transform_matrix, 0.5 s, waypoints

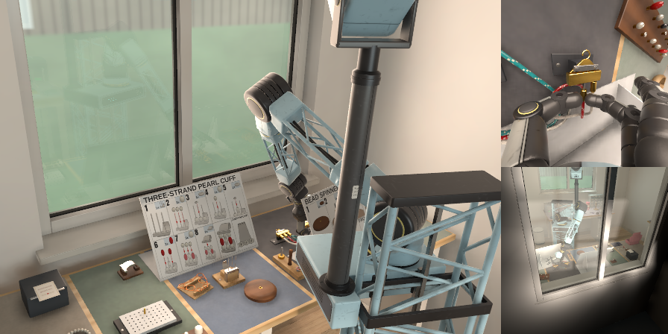R 648 -16 42, 20 -48 -85, 34 -79 52, 3, tips 0 -15 158, 30 96 176, 0 11 160, -30 95 176. Camera -957 645 1054, 89 -21 -40, -21 -98 4
matrix: 0.921 0.336 0.197 0.648 0.389 -0.786 -0.481 -0.016 -0.007 0.520 -0.854 0.042; gripper: 0.003; thumb: 0.000 -0.015 0.158; index: 0.030 0.096 0.176; middle: 0.000 0.011 0.160; ring: -0.030 0.095 0.176

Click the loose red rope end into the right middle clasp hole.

matrix: 0.921 0.336 0.198 0.657 0.390 -0.786 -0.480 -0.013 -0.006 0.519 -0.854 0.042; gripper: 0.000; thumb: 0.000 0.000 0.148; index: 0.030 0.095 0.176; middle: 0.000 -0.012 0.145; ring: -0.030 0.096 0.176
